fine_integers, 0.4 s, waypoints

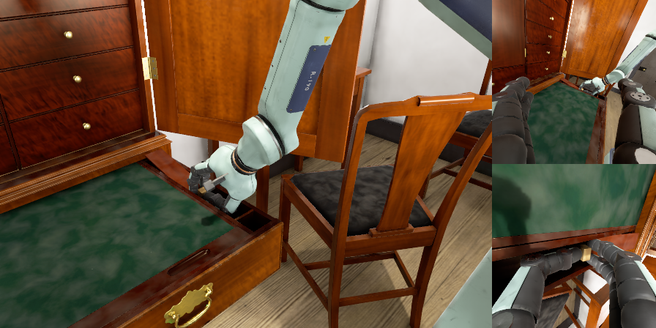R 713 -144 785, 63 0 -78, 78 0 63, 9, tips 0 2 167, 15 33 181, -15 34 180. L 672 330 1051, 38 -92 -7, -88 -38 30, 152, tips 0 92 177, 15 -91 178, -15 -91 178. Camera 114 333 1305, 62 -61 -49, -70 -71 1
71272,-14442,78480,18252,18346,6490,891,0,244,16678,1517,3339,18146,-1517,3431,18047,67215,33047,105087,16272,-7674,12329,15230,0,9206,17655,1517,-9065,17799,-1517,-9064,17799

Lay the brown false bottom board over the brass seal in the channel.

71448,-14412,77627,18687,18772,5941,0,0,355,16599,1517,2971,18081,-1517,3067,18030,67197,33033,105114,16269,-7676,12331,15230,0,9206,17655,1517,-9065,17799,-1517,-9065,17798
